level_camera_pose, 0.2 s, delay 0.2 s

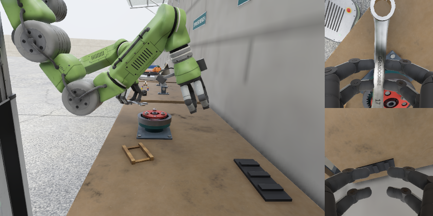R 120 148 561, 42 91 0, 18 -8 98, 25, tips 18 -21 131, 18 21 130, -18 20 131, -18 -20 131. L -139 238 930, 12 99 1, 69 -9 72, 11, tips 19 14 129, 18 -13 129, -18 -14 129, -18 14 130. Base. Camera 346, 1 26 97, 100 -5 0
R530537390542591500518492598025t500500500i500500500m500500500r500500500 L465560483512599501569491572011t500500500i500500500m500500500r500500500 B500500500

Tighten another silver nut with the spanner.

Ri500501500 L481559498520598502592480533000t500487491i501522486m501524483r501477486
